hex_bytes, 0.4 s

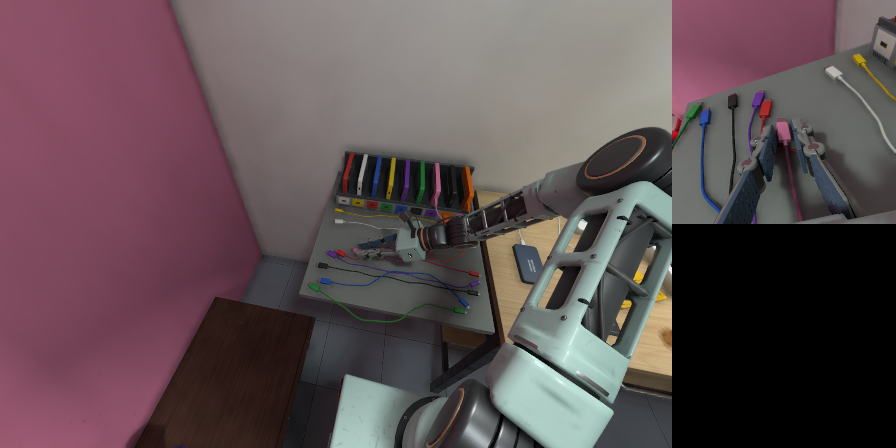R 87 673 479, -79 56 23, 28 0 96, 23. Base. Camera 696, 0 76 65, 100 0 0

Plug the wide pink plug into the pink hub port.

8008028047FE7F0800FE7800800800
